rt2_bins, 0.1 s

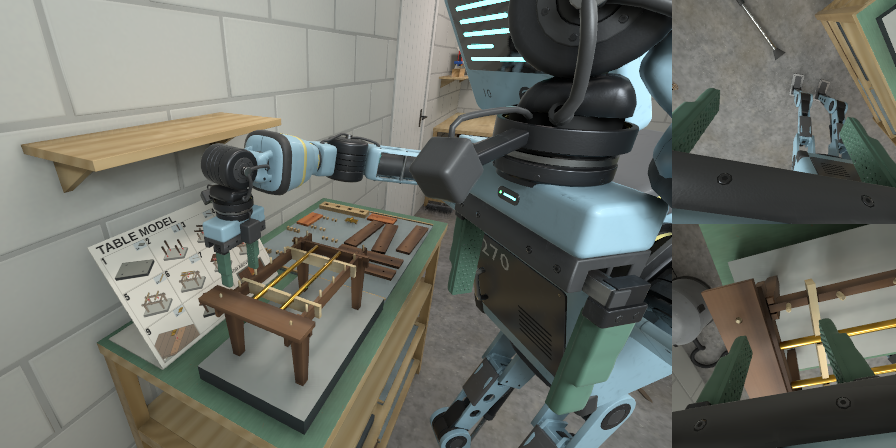R 619 -112 244, 1 0 -100, -65 -76 0, 62. L 400 318 440, 0 0 -100, 0 -100 0, 110. Base. Camera 573 490 621, -21 -88 -43, -97 22 1

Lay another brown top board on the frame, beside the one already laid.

0 116 117 128 129 129 128 104 128 128 128 128 128 128 0 128 128 128
